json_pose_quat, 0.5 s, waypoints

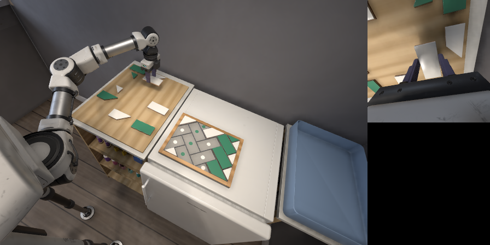R 808 180 921, 0 0 -100, 96 28 0, 47. Base. Camera 302 -382 1537, 52 31 -80, 65 -75 13
{"arm": {"position": [0.808, 0.180, 0.921], "rotation": [0.001, 0.600, 0.800, 0.001], "gripper": 0.047}, "base": [0.000, 0.000, 0.000]}

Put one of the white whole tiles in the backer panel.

{"arm": {"position": [0.771, -0.015, 0.929], "rotation": [0.000, 0.463, 0.887, 0.001], "gripper": 0.037}}
